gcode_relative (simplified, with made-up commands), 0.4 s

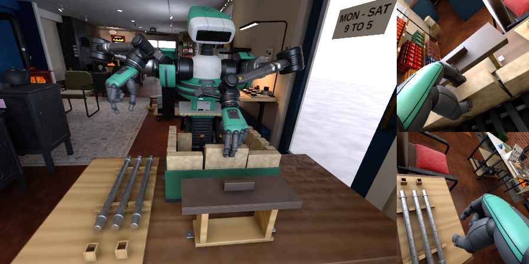R 460 -332 284, 1 0 -100, 70 -71 1, 20, tips 15 23 124, 15 71 126, 7 43 74, -10 40 66, -22 39 59. L 564 3 177, 0 0 -100, -100 -3 0, 24, tips 15 -27 124, 24 -66 125, 7 -66 125, -10 -43 56, -22 -42 51. Base. Camera 1072 -157 455, -92 12 -38, 11 99 4

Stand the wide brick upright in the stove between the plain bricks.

T1 G91 G1 X0.0 Y0.0 Z0.0 A0.0 B0.0 C0.0 S20.0
T2 G91 G1 X-0.1 Y-0.1 Z-3.8 A0.0 B0.0 C0.0 S9.8
